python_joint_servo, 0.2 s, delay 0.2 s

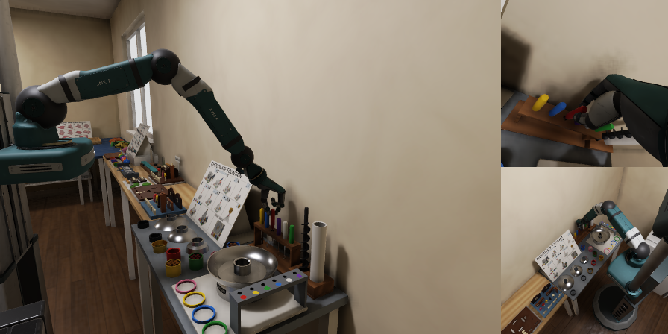R joints 4 65 81 -3 0, 725 -35 175, 0 0 -100, 100 -8 0, 3, tips 16 34 124, 17 59 125, 6 44 68. Torso joints 842. Base. Camera 325 -962 564, 31 92 -22, 95 -32 0
arm.servo_j([0.076, 1.130, 1.418, -0.051, 0.000])
arm.gripper.move(0.003)
arm.move_thumb(0.016, 0.034, 0.124)
arm.move_index(0.017, 0.059, 0.125)
arm.move_middle(0.006, 0.044, 0.068)
torso.move(0.842)
base.move(0.000, 0.000, 0.000)

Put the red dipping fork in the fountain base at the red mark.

arm.servo_j([0.079, 0.926, 1.518, 0.050, 0.001])
arm.gripper.move(0.000)
arm.move_thumb(0.016, 0.042, 0.121)
arm.move_index(0.018, 0.050, 0.122)
arm.move_middle(0.006, 0.044, 0.064)
